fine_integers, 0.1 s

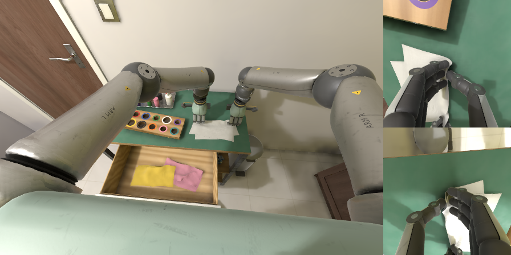R 637 -185 826, 0 0 -100, -100 -1 0, 5, tips 0 -11 144, 23 10 146, 0 11 146, -23 10 146. L 634 7 825, 0 -1 -100, 100 -1 0, 0, tips 0 7 144, 23 -6 145, 0 -11 147, -23 -5 145. Base. Head 5 56. Camera 128 5 1492, 55 5 -83, 9 -100 0
63667,-18548,82592,-22328,22095,-32,523,0,-1144,14429,2303,1012,14624,0,1148,14613,-2303,1039,14591,63417,699,82495,22230,22080,-60,28,0,684,14363,2303,-552,14484,0,-1113,14717,-2303,-511,14547,0,0,0,884,9768

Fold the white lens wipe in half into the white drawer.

64024,-18551,82580,-22331,22092,-33,1126,0,-1573,14498,2303,1343,14689,0,1345,14695,-2303,1366,14668,63405,698,82493,22230,22080,-59,52,0,207,14156,2303,-602,14462,0,-499,14507,-2303,-497,14498,-3,11,-3,879,9767
